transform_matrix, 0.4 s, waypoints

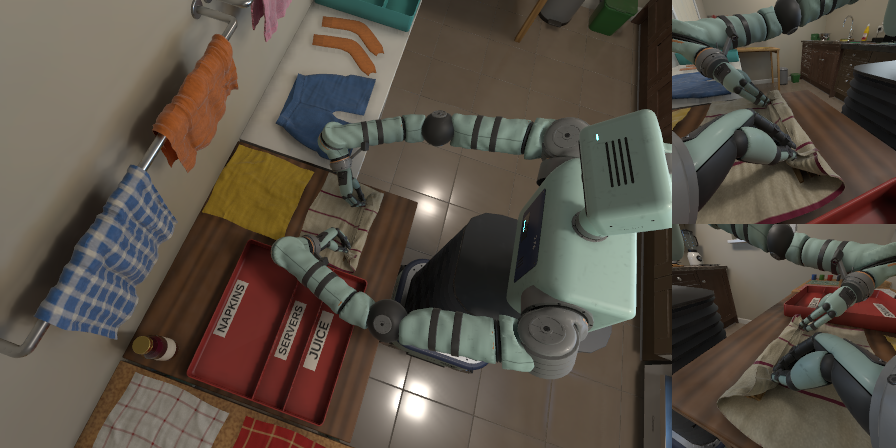R 499 -77 24, -70 0 -72, 0 100 0, 0, tips 15 38 104, 17 48 104, 6 43 106. L 500 83 24, -70 0 -72, 0 100 0, 0, tips 12 -37 105, 18 -46 106, 4 -43 106. Base. Camera 501 429 1024, 4 -38 -92, -95 -31 8
right matrix: -0.717 -0.005 -0.697 0.499 -0.003 1.000 -0.004 -0.077 0.697 -0.001 -0.717 0.024; gripper: 0.000; thumb: 0.015 0.038 0.104; index: 0.017 0.048 0.104; middle: 0.006 0.043 0.106
left matrix: -0.718 -0.003 -0.696 0.500 -0.002 1.000 -0.001 0.083 0.696 0.000 -0.718 0.024; gripper: 0.000; thumb: 0.012 -0.037 0.105; index: 0.018 -0.046 0.106; middle: 0.004 -0.043 0.106
base: 0.000 0.000 0.000

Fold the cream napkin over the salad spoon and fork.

right matrix: -0.717 -0.005 -0.697 0.498 -0.002 1.000 -0.005 -0.078 0.697 -0.002 -0.717 0.024; gripper: 0.040; thumb: 0.012 0.014 0.104; index: 0.017 0.065 0.105; middle: 0.003 0.064 0.105
left matrix: -0.719 -0.002 -0.695 0.500 -0.002 1.000 0.000 0.084 0.695 0.002 -0.719 0.024; gripper: 0.039; thumb: 0.013 -0.014 0.105; index: 0.018 -0.064 0.106; middle: 0.003 -0.064 0.104
